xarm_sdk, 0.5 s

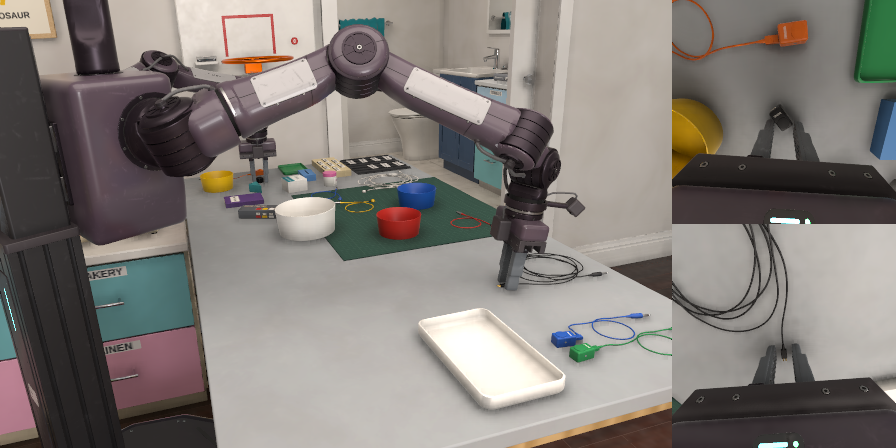R 490 -560 13, -12 9 -99, -60 -80 0, 21. L 634 375 16, 3 5 -100, 83 -55 0, 26. Base. Camera -326 -1000 448, 64 69 -34, 72 -69 -5
right.set_servo_cartesian([489.7, -560.3, 13.4, -179.9, 8.7, -36.8])
right.set_gripper_position(159)
left.set_servo_cartesian([634.2, 375.5, 16.2, -179.9, -3.6, 56.5])
left.set_gripper_position(197)
base.move(0.0, 0.0, 0.0)

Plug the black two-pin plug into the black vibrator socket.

right.set_servo_cartesian([489.9, -559.8, 11.6, -179.7, 8.7, -36.7])
right.set_gripper_position(157)
left.set_servo_cartesian([632.2, 369.4, 19.5, -180.1, -24.3, 48.2])
